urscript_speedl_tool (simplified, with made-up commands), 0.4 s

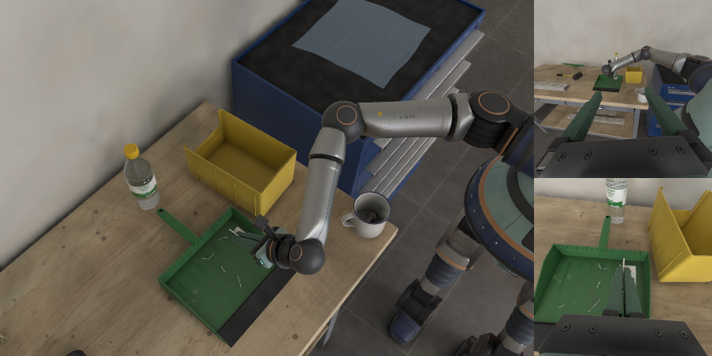R -54 1062 542, -61 62 50, 64 1 77, 2. L 509 775 305, -84 24 49, 49 -7 87, 80. Camera 2046, 1 83 55, 100 -1 0

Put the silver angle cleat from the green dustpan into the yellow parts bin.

right: speedl(in_tool([0.017, 0.004, -0.007, 0.00, 0.00, 0.00]), a=5)
right: rq_move(255)
left: speedl(in_tool([0.000, 0.000, 0.000, 0.00, 0.00, 0.00]), a=5)
left: rq_move(0)
